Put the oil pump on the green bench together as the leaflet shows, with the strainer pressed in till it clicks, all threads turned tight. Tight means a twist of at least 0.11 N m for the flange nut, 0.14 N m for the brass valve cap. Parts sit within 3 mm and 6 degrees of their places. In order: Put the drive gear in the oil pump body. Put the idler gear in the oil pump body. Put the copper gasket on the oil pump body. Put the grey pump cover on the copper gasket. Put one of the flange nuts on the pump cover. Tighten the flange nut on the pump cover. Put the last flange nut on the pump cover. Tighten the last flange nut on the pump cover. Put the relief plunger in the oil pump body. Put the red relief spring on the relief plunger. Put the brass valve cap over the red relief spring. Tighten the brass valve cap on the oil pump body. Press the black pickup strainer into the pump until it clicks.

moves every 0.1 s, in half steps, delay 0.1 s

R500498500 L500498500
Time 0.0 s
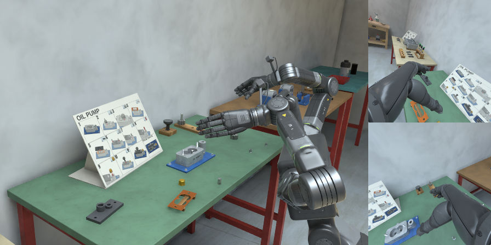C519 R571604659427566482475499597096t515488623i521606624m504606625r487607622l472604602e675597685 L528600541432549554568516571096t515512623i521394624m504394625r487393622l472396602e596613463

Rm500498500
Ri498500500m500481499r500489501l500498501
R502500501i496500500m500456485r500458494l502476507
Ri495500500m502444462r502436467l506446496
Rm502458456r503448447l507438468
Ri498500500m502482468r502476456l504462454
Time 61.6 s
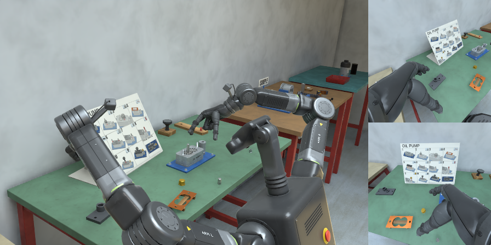C519 R526623579466579450424508564096t515488623i523604625m506607625r490540566l478540559e637602594 L448612486539586532563500422096t515512623i521394624m504394625r487393622l472396602e492612406

R550442513477490525500e561512480
R544446514481492526500e552514483
R537452514485494524500e542514486
R527464510487496518500e528512488
R515476506492498511500e515508493
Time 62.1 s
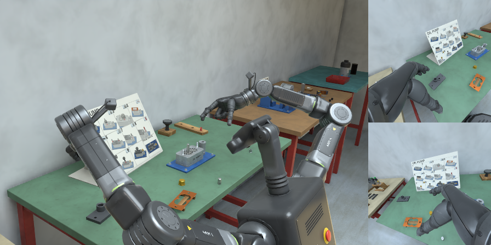C519 R537609582455560435418501558096t515488623i523604625m506607625r490540566l478540559e652605589 L448612486539586531563500422096t515512623i521394624m504394625r487393622l472396602e491611406

hold
R503496500
hold
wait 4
R501500498
hold
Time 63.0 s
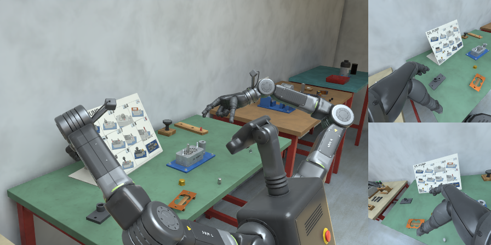C519 R538607583453557433418500557096t515488623i523604625m506607625r490540566l478540559e654606588 L448612486539587531563500422096t515512623i521394624m504394625r487393622l472396602e491612406

hold
R503498500
hold
R506498502502502501500
R508496506503502502500
R512494511504504505500
R516494516507504507500
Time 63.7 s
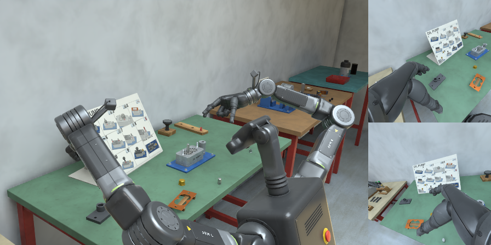C519 R538607584452558434419499558096t515488623i523604625m506607625r490540566l478540559e655607588 L448612486539586531563500422096t515512623i521394624m504394625r487393622l472396602e491612406

R518494520510506507500
R521492525511508508500
R525492527512508511500
R528492530513508512500
R530492531515510513500
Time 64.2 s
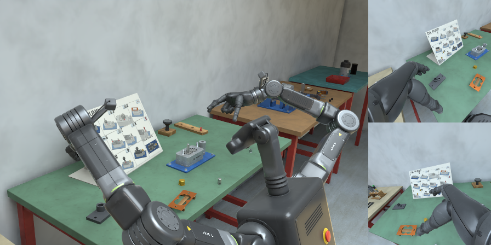C519 R543606590443559443423487562096t515488623i523604625m506607625r490540566l478540559e660611588 L448612486539586532563500422096t515512623i521394624m504394625r487393622l472396602e491612406

R533490533517510514500
R533490533517510514500
R532490535518510516500
R530492534520510517500
R530492531522510518500
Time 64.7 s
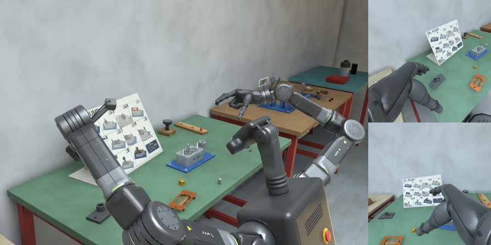C519 R550604600431558458432467566096t515488623i523604625m506607625r490540566l478540559e667621588 L448612486539586531563500422096t515512623i521394624m504394625r487393622l472396602e491612406

R527490527523510519500
R523488523525508520500e514556515
R518488520527506521500e504560522
R512488514528504520500e498558523
R507484507529504521500e494552523
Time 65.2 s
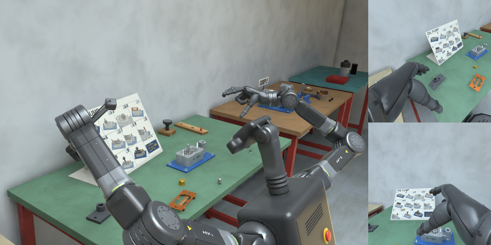C519 R555602608418551475445441560096t515488623i523604625m506607625r490540566l478540559e671635591 L448612486539586531563500422096t515512623i521394624m504394625r487393622l472396602e491612406

R501478498531504522500e489552526
R498474489534502522500e482546529
R492472480535500520500e475542531
R488466472537498521500e468534534
R482464463538498522500e463528535
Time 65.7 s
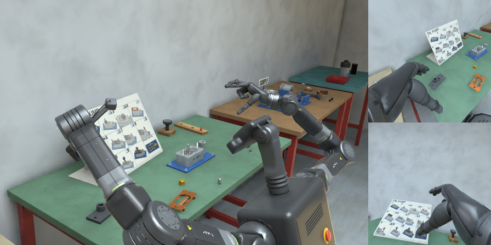C519 R554595606409540490460417539096t515488623i523604625m506607625r490540566l478540559e668647598 L448612486539587531563500422096t515512623i521394624m504394625r487393622l472396602e491611406

R482458450543496523500e460518533
R481458440544496521500e457510533
R484454430545496523500e454502531
R485454418547494524500e456490527 Le503494500
R485456411550494523500e454482526
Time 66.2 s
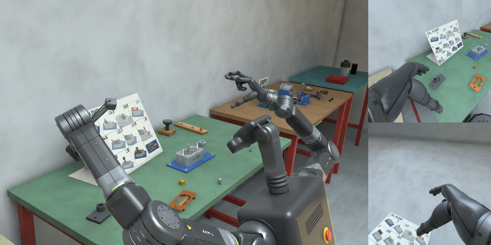C519 R549584592403523500477403503096t515488623i523604625m506607625r490540566l478540559e657651606 L448612486539587531563500422096t515512623i521394624m504394625r487393622l472396602e492611405

R487454397554494524500e452472522 Le497506505
R485460394550494519500e456462517
R456490410523490499500e442454520
R409530442477484464500e423442521
R376574478439488434500e413444519
